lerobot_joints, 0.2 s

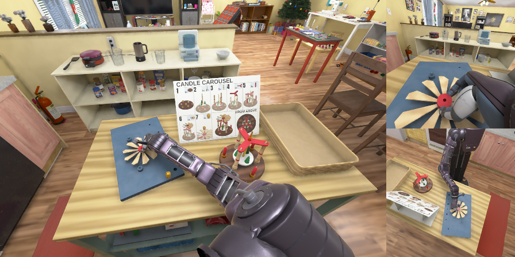R joints 24 25 -19 84 12 -55 74, 615 -210 61, 38 43 -82, 74 -67 -1, 16, tips 13 17 104, 13 56 106, 6 37 55, -8 34 50, -18 34 45. Torso joints 776. Base. Head -43 44. Camera 111 -59 640, 52 -49 -70, -69 -73 0
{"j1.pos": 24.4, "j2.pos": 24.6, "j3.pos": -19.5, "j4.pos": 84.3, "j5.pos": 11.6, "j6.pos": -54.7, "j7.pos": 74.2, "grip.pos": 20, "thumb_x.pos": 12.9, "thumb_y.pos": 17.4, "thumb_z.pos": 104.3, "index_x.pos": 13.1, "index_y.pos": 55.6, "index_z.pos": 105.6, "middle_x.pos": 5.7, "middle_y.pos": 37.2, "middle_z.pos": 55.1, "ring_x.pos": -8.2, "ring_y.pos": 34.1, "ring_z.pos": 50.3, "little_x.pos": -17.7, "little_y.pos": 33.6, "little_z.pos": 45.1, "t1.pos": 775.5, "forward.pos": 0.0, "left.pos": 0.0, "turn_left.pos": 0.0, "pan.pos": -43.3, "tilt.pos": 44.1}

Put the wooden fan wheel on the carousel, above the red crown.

{"j1.pos": 24.3, "j2.pos": 24.7, "j3.pos": -19.4, "j4.pos": 84.8, "j5.pos": 11.7, "j6.pos": -55.0, "j7.pos": 74.2, "grip.pos": 1, "thumb_x.pos": 12.9, "thumb_y.pos": 23.3, "thumb_z.pos": 103.3, "index_x.pos": 13.1, "index_y.pos": 49.3, "index_z.pos": 103.4, "middle_x.pos": 5.6, "middle_y.pos": 37.3, "middle_z.pos": 54.9, "ring_x.pos": -8.3, "ring_y.pos": 34.4, "ring_z.pos": 50.3, "little_x.pos": -17.3, "little_y.pos": 33.6, "little_z.pos": 45.0, "t1.pos": 775.6, "forward.pos": 0.1, "left.pos": 0.1, "turn_left.pos": 0.0, "pan.pos": -43.3, "tilt.pos": 44.1}
